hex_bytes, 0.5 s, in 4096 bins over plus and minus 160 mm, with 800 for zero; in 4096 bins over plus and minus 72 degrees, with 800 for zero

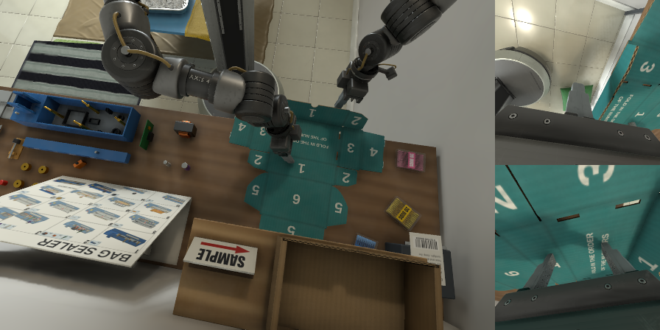R 120 658 234, 40 91 -8, 20 0 98, 84. L 274 653 372, -14 97 -19, -18 -21 -96, 0. Base. Camera 1456, -3 97 26, 100 3 0

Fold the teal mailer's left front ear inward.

8008008008008008003C8A617E38459097737DDFF8800800800
